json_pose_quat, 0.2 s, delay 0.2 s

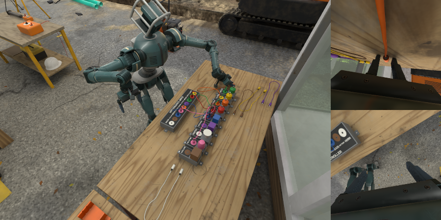R 399 -442 235, 0 0 -100, 0 -100 0, 110. L 567 399 16, 40 65 -65, -84 54 2, 32. Base. Camera 1105 -741 988, -53 41 -74, 65 76 -4
{"right": {"position": [0.399, -0.442, 0.235], "rotation": [0.000, -1.000, 0.000, 0.000], "gripper": 0.110}, "left": {"position": [0.567, 0.399, 0.016], "rotation": [0.365, -0.432, 0.797, 0.210], "gripper": 0.032}, "base": [0.000, 0.000, 0.000]}

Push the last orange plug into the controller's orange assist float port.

{"left": {"position": [0.567, 0.399, 0.014], "rotation": [0.364, -0.436, 0.796, 0.212], "gripper": 0.000}}
